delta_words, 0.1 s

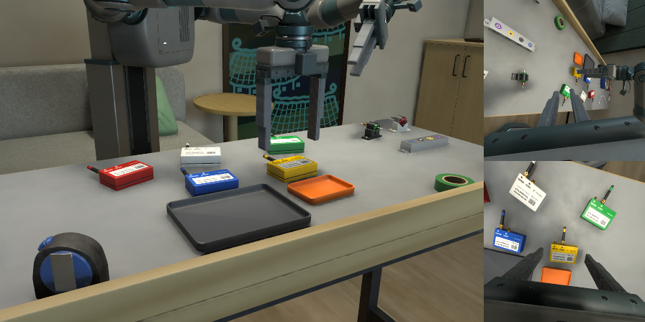R 91 225 763, 0 100 0, 84 0 54, 106. L 266 121 1014, -43 65 -62, -36 -76 -55, 28. Camera 1095, 0 34 94, 100 0 0

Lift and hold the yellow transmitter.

R left 1 down 31 near 1 ccw 1 L right 0
